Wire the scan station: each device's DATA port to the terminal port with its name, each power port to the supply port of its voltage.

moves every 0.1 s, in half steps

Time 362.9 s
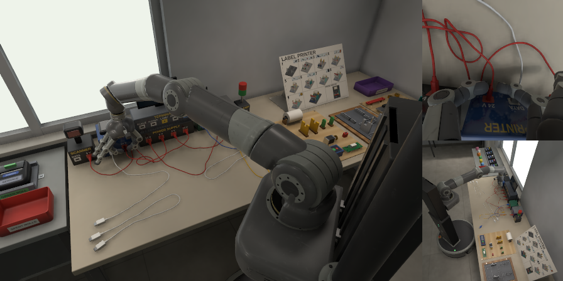C539 R401694475495600495414493449014t500480658i530624657m500518660r470622660e479596420

R508452471500490500500
R507454441498472500500
R506472410498452500500
R502488393498442500500
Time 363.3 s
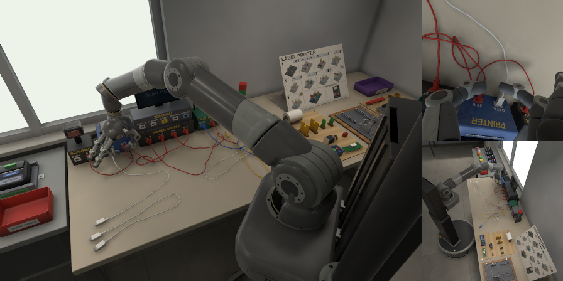C539 R402686463495600493427492432022t500476658i530624657m500522660r470625657e482578418

R500494387496438501500
R500496385496438501500
R500496385496438501500
R499496383496438499500
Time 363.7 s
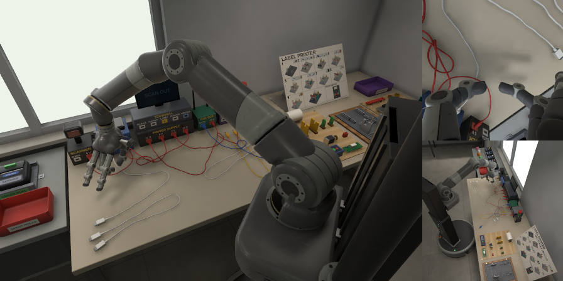C539 R402685437498599490467490406022t500476658i530624657m500522660r470625657e483566413

R500498385496438499500
R500498385496438501500
R500498385496438501500
R500496385496438501500
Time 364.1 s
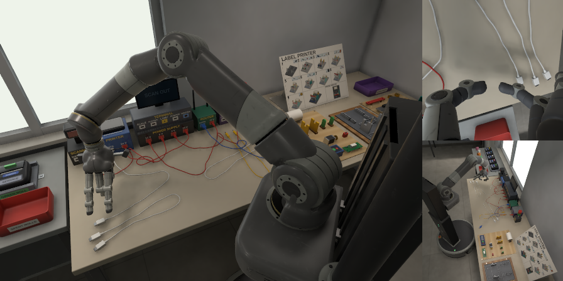C539 R402684412503599488515488402022t500476658i530624657m500522660r470625657e481561407

R499500391496442501500
R500516422498454500500
R501532459498470499500
R500526484498486499500
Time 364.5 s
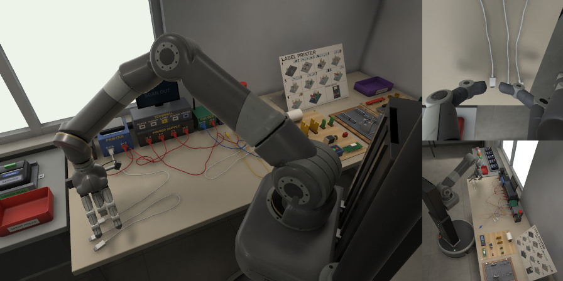C539 R402688394507599489549486414022t500476658i530624657m500522660r470625657e478562402

hold
hold
hold
R500500500500500500500
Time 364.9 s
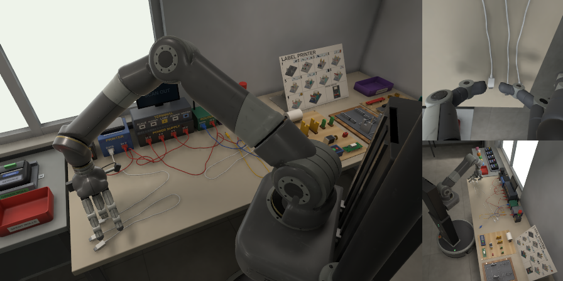C539 R402689393507599488550486415022t500476658i530624657m500522660r470625657e477562402

R502512500t500501500m500499500
R506534501
R508548500t500502500
R506542499t500504499i500497502m500496498r500497503
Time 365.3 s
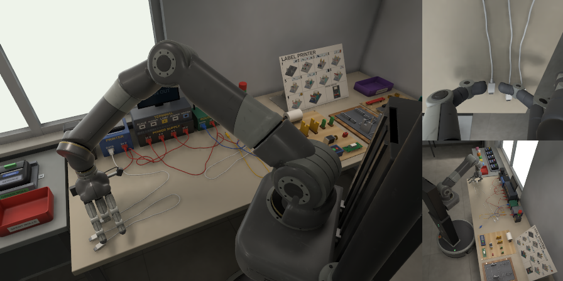C539 R403695393508599488550486415021t500477657i530624657m500521660r470625657e476566403

R504532499t500501500i500500501m500499500r500500501
R504526499t500502499i500498502m500496498r500497502
R501518498t500500501i500502499m500499501r500501499
R501508498t500501500i500500501m500498500r500500499
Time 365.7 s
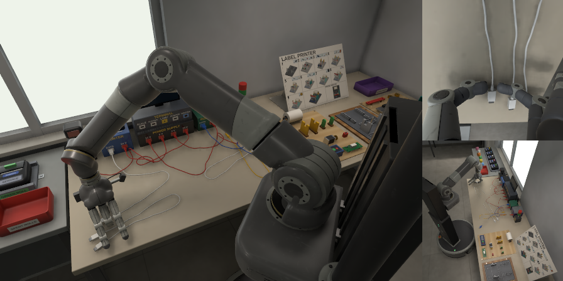C539 R404701393508599488550486415016t500479657i530623658m500518659r470620661e474569404

Rt500499500i500501499m500501501r500504496
Rt500500501m500500501r500505496
Rt500504501m500496501
hold
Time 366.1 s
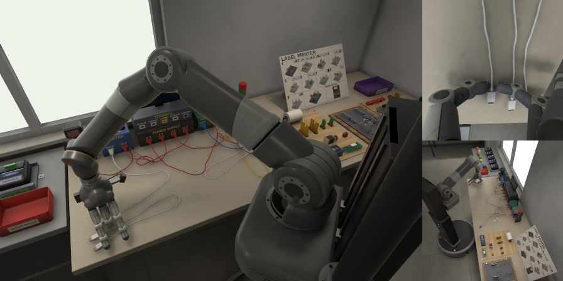C539 R404701393507599488550486415014t500480657i530624657m500518660r470623658e474569403

Rt500504500m500495500
Rt500504500m500495500
Rt500504500m500495500
Rm500495500
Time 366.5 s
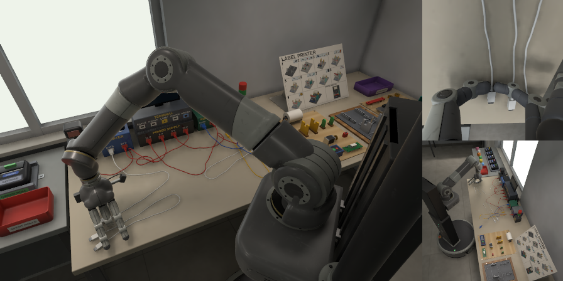C539 R404701393507599488550486415003t500485658i530624657m500512660r470625657e474569404

Rt500504500m500495500
Rt500504500
Rt500499500m500499499r500499500
Rt500502499i500498502m500495497r500497502
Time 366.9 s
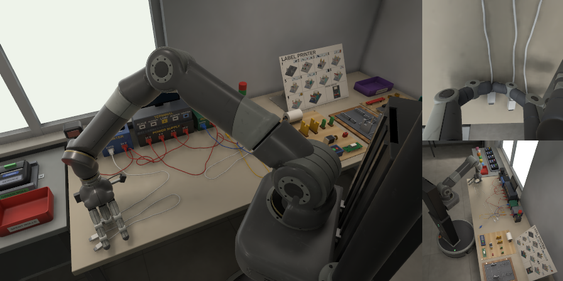C539 R404701393507599488550486415000t500487658i530624657m500509661r470625657e474569404

Rt500503498i500493506m500493496r500493506
Rr500495504
Ri500492506r500494505
R500484502t500504498i500492506m500493497r500492506
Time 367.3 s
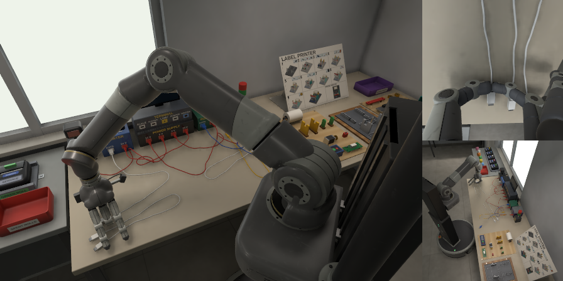C539 R404701393507599488550486415000t500487658i530617663m500508660r470618662e474569404

R503456505500504500500i500492506m500493496r500492506
R515444527500516502500t500505497i500492505m500492495r500492505
R535454562502530500500i500492505m500491495r500492505
R549470585502540500500i500492505r500492505
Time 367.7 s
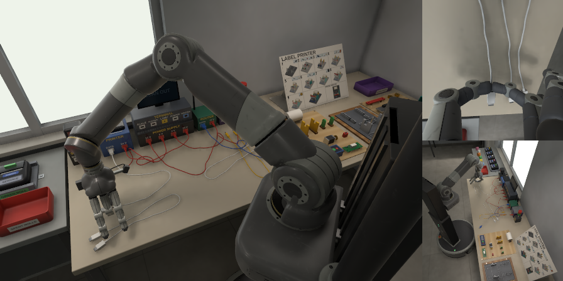C539 R408691399506599488539487409000t500487658i530608670m500507660r470609669e481560405

R552480591502542500500i500492505r500492505
R554482590501542498500i500493504r500492505
R554482590501542498500t500506497r500492504
R554482592502542500500
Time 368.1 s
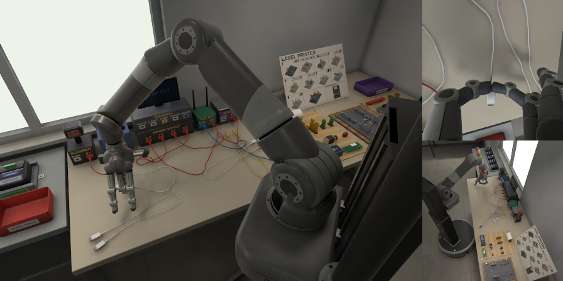C539 R420687420502599489507488401000t500487658i530599675m500507660r470599674e491554412

R552480593504540499500i500498501r500496502
R554482592503540497500
R552482591501542498500
R554482590502542500500
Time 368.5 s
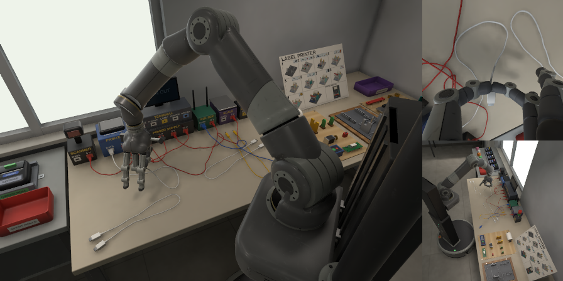C539 R432683440500600490475490404000t500487658i530598675m500507660r470596676e500550416

R554482590504540499500
R554482590504540499500
R552482593504542499500
R552482593504542499500
